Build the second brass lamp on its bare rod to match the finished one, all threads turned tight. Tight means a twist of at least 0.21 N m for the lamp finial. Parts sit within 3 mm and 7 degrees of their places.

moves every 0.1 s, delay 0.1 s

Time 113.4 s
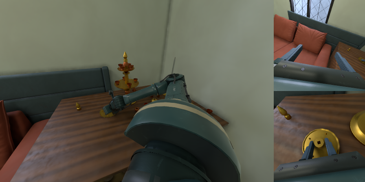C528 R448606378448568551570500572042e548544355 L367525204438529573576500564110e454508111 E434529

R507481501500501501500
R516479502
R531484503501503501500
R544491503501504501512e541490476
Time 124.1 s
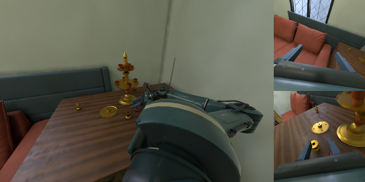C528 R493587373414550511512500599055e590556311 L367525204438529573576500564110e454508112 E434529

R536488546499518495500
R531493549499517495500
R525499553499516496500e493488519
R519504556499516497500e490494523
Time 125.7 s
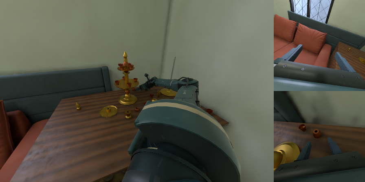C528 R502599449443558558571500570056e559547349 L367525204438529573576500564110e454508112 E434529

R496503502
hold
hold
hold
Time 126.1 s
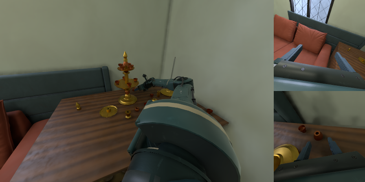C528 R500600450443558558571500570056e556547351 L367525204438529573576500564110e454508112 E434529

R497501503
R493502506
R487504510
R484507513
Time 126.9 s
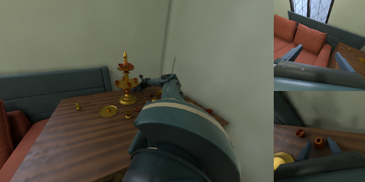C528 R492605457443558558571500571056e542545357 L367525204438529573576500564110e454508112 E434529

R498502502
hold
hold
R501500500500500500460
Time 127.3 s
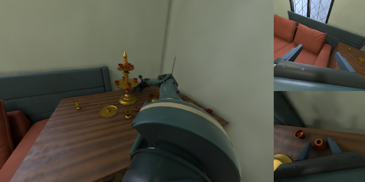C528 R491605458443558558571500570056e538545358 L367525204438529573576500564110e454508112 E434529

R500501500500500500460
R500500501500500500460
R500500501500500500460
R500500500500500500490
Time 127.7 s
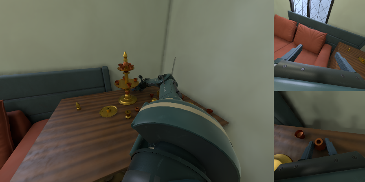C528 R491606458443558558571500571040e538545358 L367525204438529573576500564110e454508112 E434529

R500500499500500500490
R500500500500500500490
hold
hold
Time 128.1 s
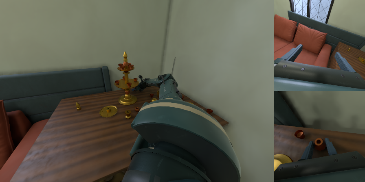C528 R491606458443558558571500571039e538545358 L367525204438529573576500564110e454508112 E434529

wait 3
R505496497
R510493494
R518488490500500500500
R523484486
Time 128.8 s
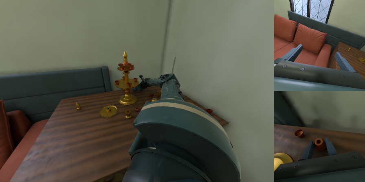C528 R493604457443558558571500570039e542545357 L367525204438529573576500564110e454508111 E434529

R531479482e546505479
R539475478500499500500
R537474469500495500500
R528476460500491500500
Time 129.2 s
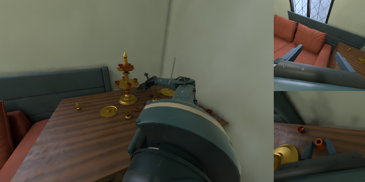C528 R506597450443559557571500571039e560547348 L367525204438529573576500564110e454508111 E434529

R513481452500486500500
R502485446500482500500
R495487443500480500500
R494488444500479501500
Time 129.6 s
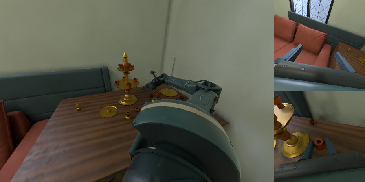C528 R513588430434559547557499582039e576548335 L367526204438529573576500564110e454508111 E434529

R493489444499479501500
R494489443499479500500e515506477
R492490442500480500500
R491492443500480501500
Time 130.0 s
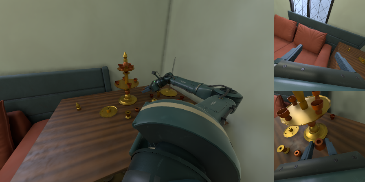C528 R511583407423559526532500595039e584549324 L367525204438529573576500564110e454508111 E434529

R488496442499479501500
R485500441499479501500
R481504442499480500500e505506488
R479508444499481500500
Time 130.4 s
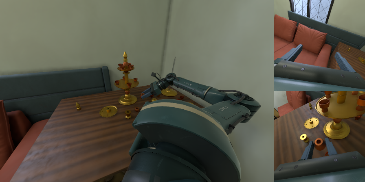C528 R507581382419559503504499600039e589550315 L367525204438529573576500564110e454508112 E434529

R476512446499482501500
R475515447499482501500
R474516449500483501500
R474516451500484500500e497505505
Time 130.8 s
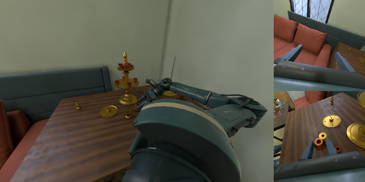C528 R498585360421559482478500598039e590551312 L367525204438529573576500564110e454508112 E434529

R477517455499485500500
R480518461499487500500
R486521473500491500500
R493521485500495500500
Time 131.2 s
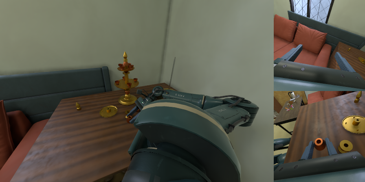C528 R488593341427559466458500591039e589553315 L367525204438529573576500564110e454508112 E434529

R497518494
R499512498
R500508499
R501507500
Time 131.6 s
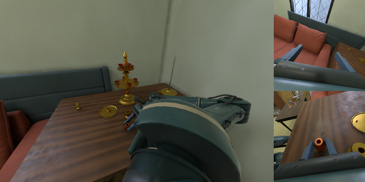C528 R486601337428559462454500589039e587554318 L367525204438529573576500564110e454508112 E434529

R501508501
R500509501
R500508500
R500506500
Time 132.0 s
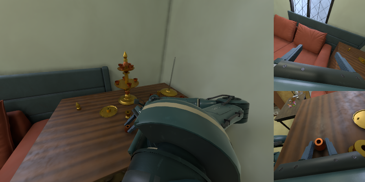C528 R486604337428559463454500589039e587554318 L367525204438529573576500564110e454508112 E434529

R500503500
hold
hold
R500502500500500500515
R500501500
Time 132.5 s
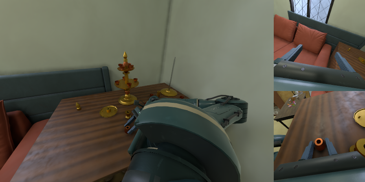C528 R486606337428558463454500589039e587554318 L367525204438529573576500564110e454508112 E434529

R500495500
R500487500e501499498
R500478500500500499500e502497497
R500470500e502495497
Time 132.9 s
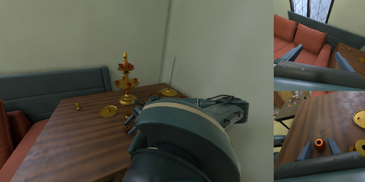C528 R486603337428558463454500589054e587554318 L367525204438529573576500564110e454508112 E434529

R500464500501500497500e503489498
R501461500502500496500e501489500
R500465500502500496497e501491501
R500472500502500496497e498493504
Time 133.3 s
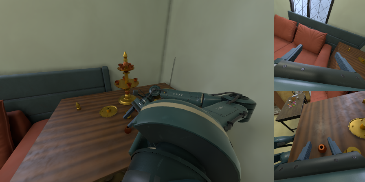C528 R486589337430562464454500589054e588550317 L367525204438529573576500564110e454508112 E434529

R500480500501500497500
R500488500501500498497
R500494500
hold
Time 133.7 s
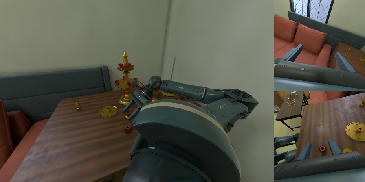C528 R486579337433566466454500589051e588548318 L367525204438529573576500564110e454508112 E434529

hold
hold
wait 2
B500500497
B500500488
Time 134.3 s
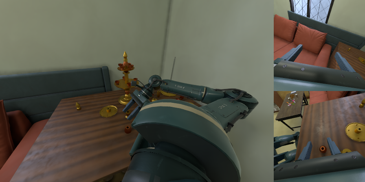C528 R486579337433566466454500589051e588547318 L367525204438529573576500564110e454508112 E434529

B500500475
B500500462
B500500451
B500500441
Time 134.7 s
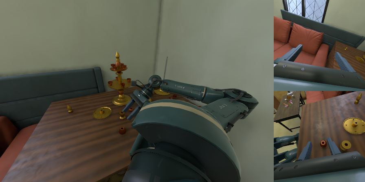C528 R486579337433566466454500589051e586548320 L367525204438529573576500564110e456508111 E434529

B500500434
B500500427
B500500423
B500500423
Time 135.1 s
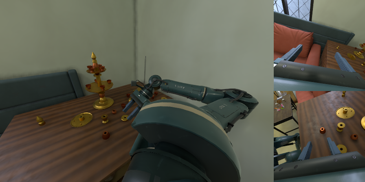C528 R486579337433566466454500589051e588548318 L367525204438529573576500564110e454508112 E434529

B500500423
B500500427
B500500433
B500500440
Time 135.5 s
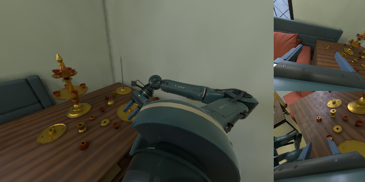C528 R486579337433566466454500589051e588548318 L367525204438530573576500564110e454508112 E434529

B500500450
B500500462
B500500474
B500500487
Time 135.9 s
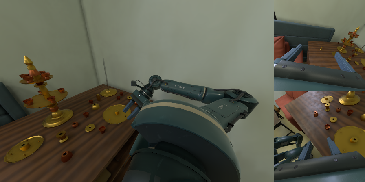C528 R486579337433566466454500589051e587548319 L367525204438530573576500564110e455508111 E434529

hold
hold
hold
hold
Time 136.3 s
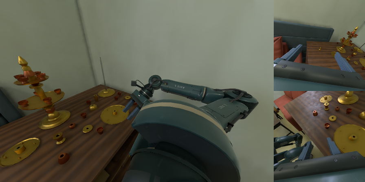C528 R486579337433566466454500589051e588548318 L367525204438529573576500564110e454508112 E434529

E504500
E524500
E554500
E582500
E593500
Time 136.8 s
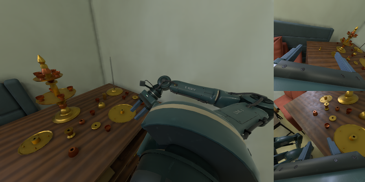C528 R495579338431566471462500592051e595548310 L365525215445529578582500558110e444508116 E439529

E582500
E553500
hold
hold
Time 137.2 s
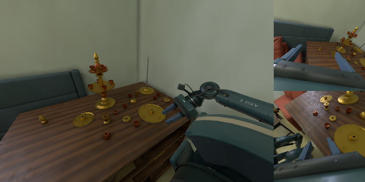C528 R534579332425566498497500600051e618548271 L369525264476529593597500525110e407508143 E460529

hold
hold
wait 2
R499501505500499500493
R499502512500497500500
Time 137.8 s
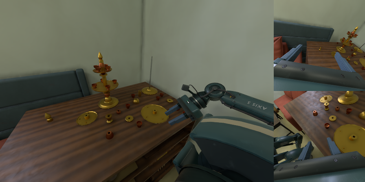C528 R536579331425566499499500600051e619548269 L370525267478529593597500523110e406508145 E461529

R498504523500494499500
R497505533500492499500
R496507542500490499500
R496507548500488499500
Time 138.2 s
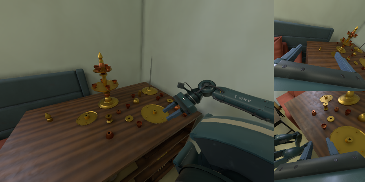C528 R535580340426567493491500600044e618547281 L370525267478529593597500523110e406508145 E461529

R496508550500487499500
R496508550501487499500
R495510544501489499500
R495512536501491499500
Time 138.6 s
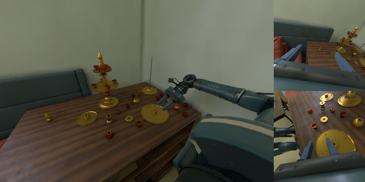C528 R534584361429568480473500596044e609545306 L370525267478529593597500523110e406508145 E461529

R495516524501494499500
R494519512500497499500
R496516504
R497511501501500500500
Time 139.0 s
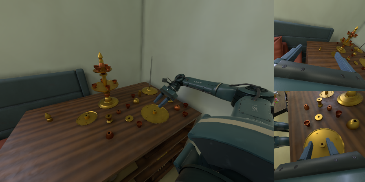C528 R531590372432568473463501593044e600544319 L370525267478529593597500523110e406508145 E461529

hold
hold
R500500500500500500500
hold
